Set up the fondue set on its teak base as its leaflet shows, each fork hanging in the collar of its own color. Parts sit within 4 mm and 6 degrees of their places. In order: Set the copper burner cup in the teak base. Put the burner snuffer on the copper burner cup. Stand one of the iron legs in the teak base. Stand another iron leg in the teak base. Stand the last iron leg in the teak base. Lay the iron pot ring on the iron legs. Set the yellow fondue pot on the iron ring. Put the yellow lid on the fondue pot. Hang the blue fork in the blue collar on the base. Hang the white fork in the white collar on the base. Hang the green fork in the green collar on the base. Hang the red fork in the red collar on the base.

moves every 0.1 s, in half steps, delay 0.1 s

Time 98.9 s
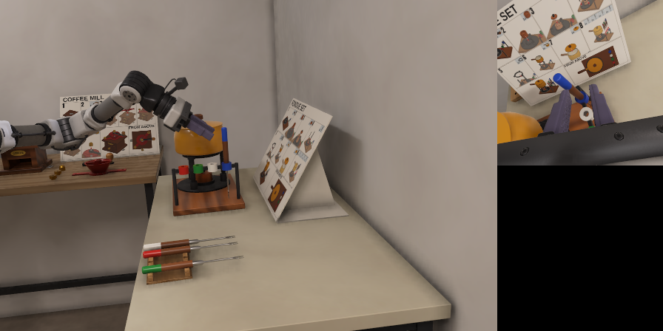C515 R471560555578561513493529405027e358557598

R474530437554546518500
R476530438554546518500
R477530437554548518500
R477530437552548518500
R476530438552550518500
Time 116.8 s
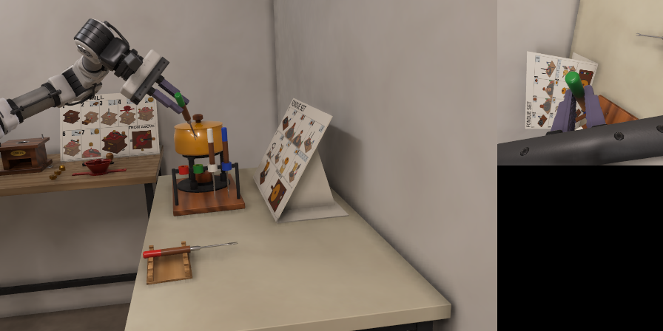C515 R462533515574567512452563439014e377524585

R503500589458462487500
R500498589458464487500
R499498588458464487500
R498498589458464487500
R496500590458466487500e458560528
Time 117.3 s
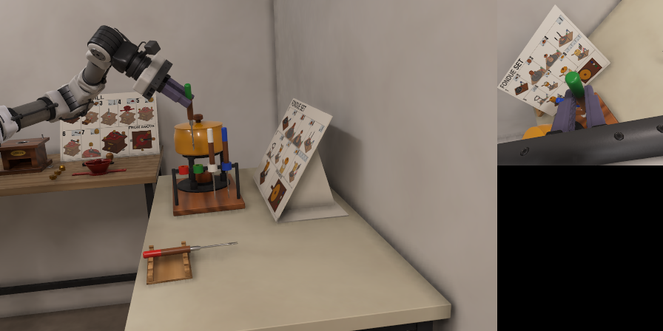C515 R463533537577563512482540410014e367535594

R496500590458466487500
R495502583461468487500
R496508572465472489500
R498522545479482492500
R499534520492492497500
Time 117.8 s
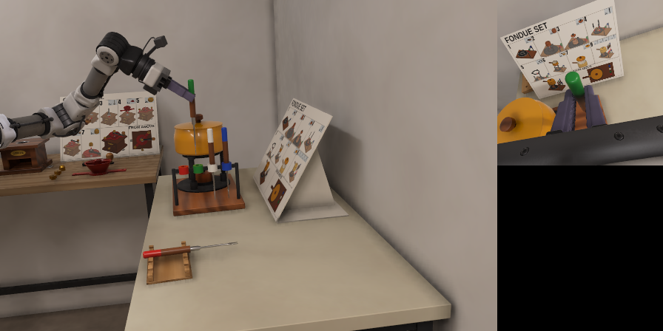C515 R461534559580558513513504401014e356550600

R498526504
hold
hold
hold
R501514499497500500500
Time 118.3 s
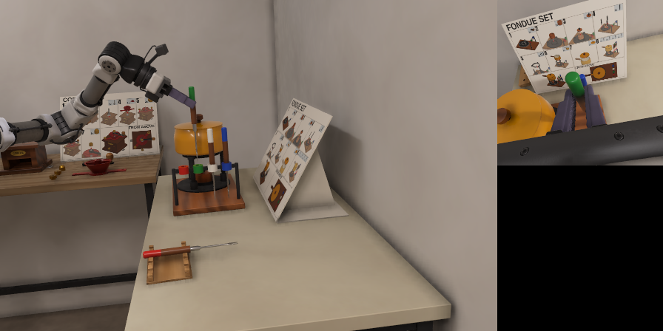C515 R461539562581558514517500401014e354555600

R501528499
R500536500
R500542500
R500556500
R500568500
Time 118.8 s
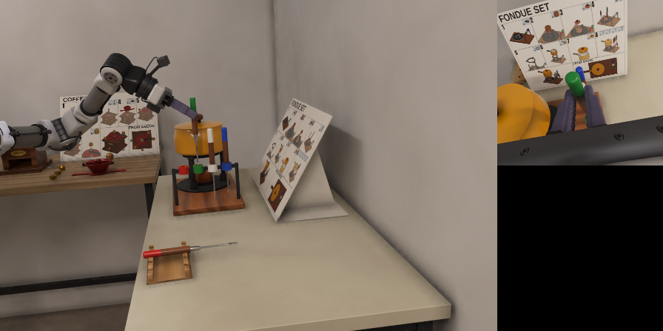C515 R461547562581558513517499401014e352560600

R500570500
R500566500
R500552500
R499538499
R500530500
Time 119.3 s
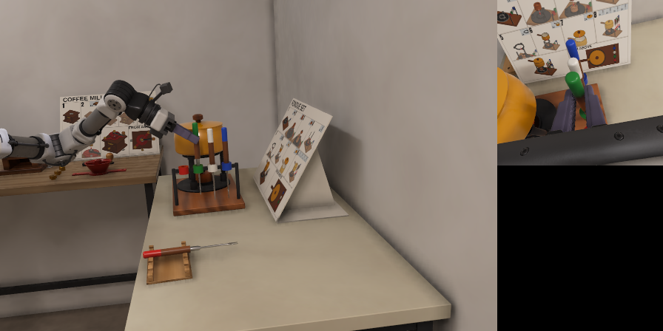C515 R461564562581558513517499401014e348572599

R500528500
R500516500
hold
hold
R501502499499500501513
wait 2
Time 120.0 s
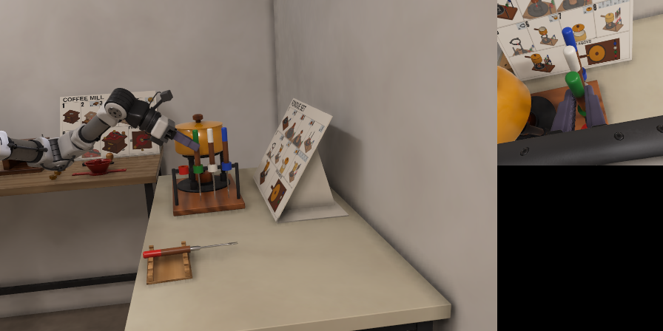C515 R461568562581558513517499401014e346575598

hold
hold
hold
R492486500
R482464498
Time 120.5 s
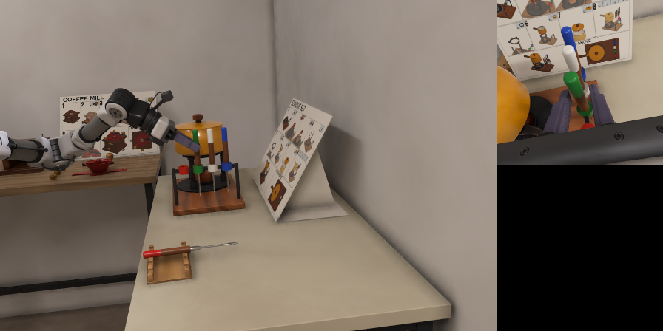C515 R461567562581558513517498401027e346575598

R472452488504502502500
R469454472511508503500
R474474456522518507500
R483504440541532512500
R490526430552544515500
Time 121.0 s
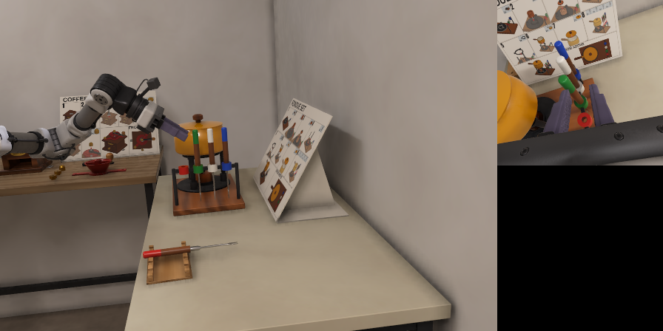C515 R454559555580559513507511401027e347567600

R494532432554546518500
R494530432554546518500
R494528435556548517500
R494528435556548517500
R493528433553548516500
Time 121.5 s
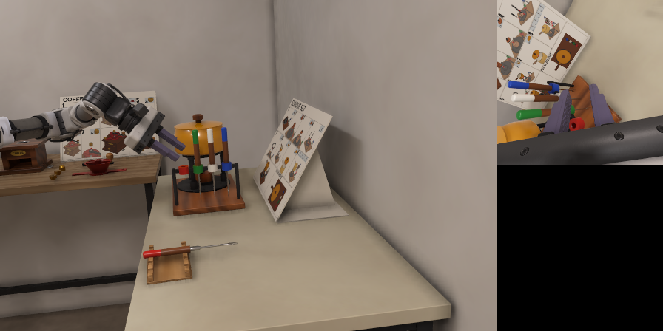C515 R453567534575565511459559431027e357548599

R493526433552550518500
R493524433552550518500
R493524433552550515500
R493524433549552515500
R493522433547554516500
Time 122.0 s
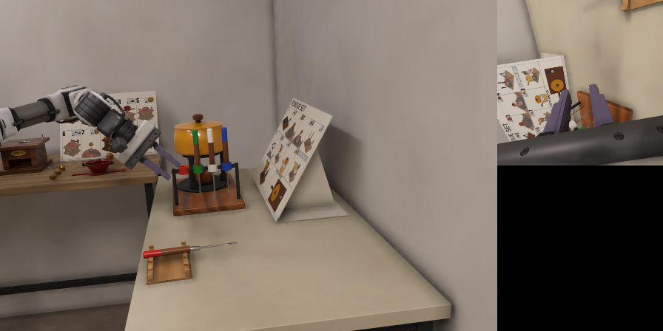C515 R451574516570571511430571491027e370532591

R494520432549554518500
R494522432550554516500
R493526433547554516500
R491530435546554515500
R493530436545556516500
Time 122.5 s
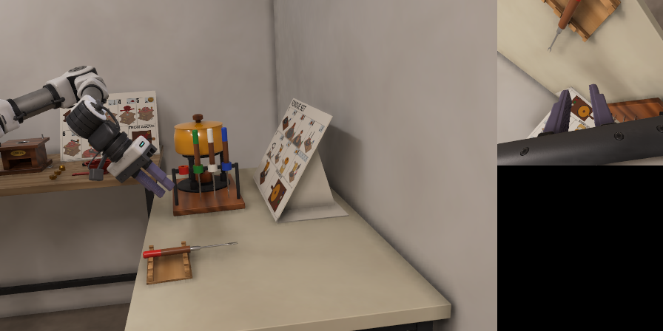C515 R449581497564576510433549556027e384520576

R494532437545558516500
R494534437545558516500e542486437
R494536443542554516500e539498442
R494532449536550513500e537524455
R495524459528540510500e530528467
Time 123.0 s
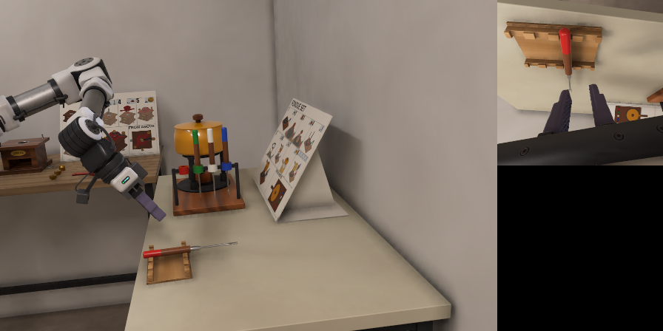C515 R448589483558580510464514592027e393517563

R497516473518526508500
R498510486510514505500
R500504494504506502500
hold
hold
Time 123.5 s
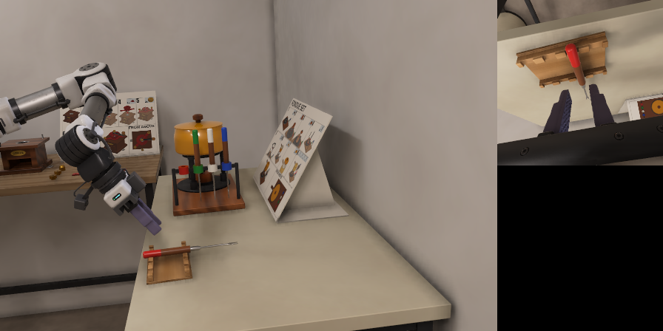C515 R447592477556582510481501598027e397520558

hold
R504520502
R507542502
R510554502
R510554502
R510546502
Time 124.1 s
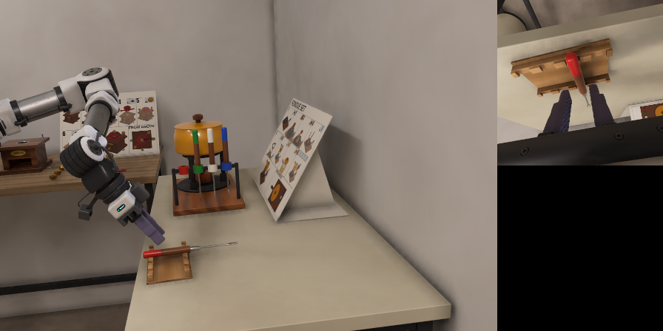C515 R449600478556582510481501598027e399524557

R507534502
R504518502
hold
hold
R499500499501500501480
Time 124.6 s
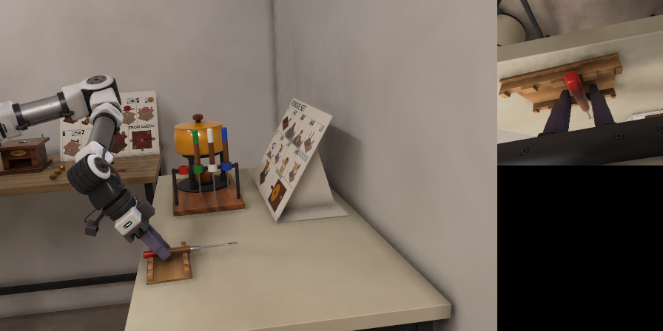C515 R450607478557582510481501598027e400528556

hold
hold
hold
hold
hold
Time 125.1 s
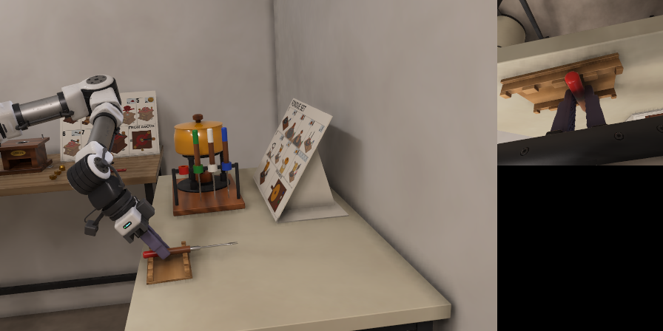C515 R450607478556582511481500598014e401528556

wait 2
R500476500499500499500
R500452503497496497500
R501434510490484495500
R503428519479472492500
R506426524471462489500e474488540
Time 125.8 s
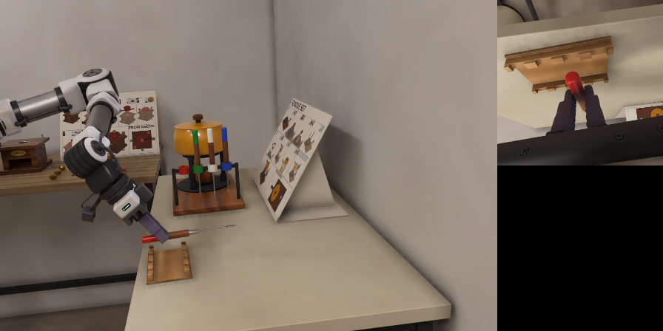C515 R450595480558581510470509595014e397523559

R506424527468458489500e474494540
R503424527467456487500
R504424528467456487500
R506424527467456487500
R506426527465456489500
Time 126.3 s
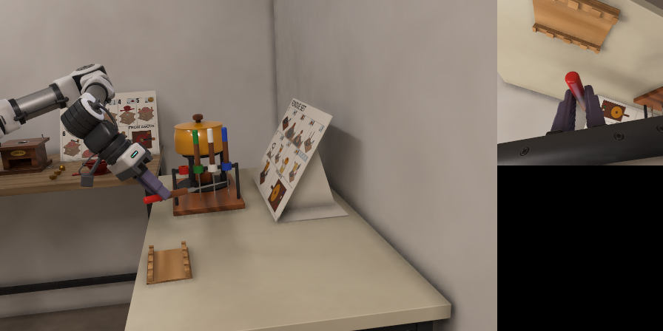C515 R452574488563577510439540568014e390520569

R504426528465456489500
R504424528465458489500
R506424527467458487500
R505426526464458487500
R504426528464458487500e485500516
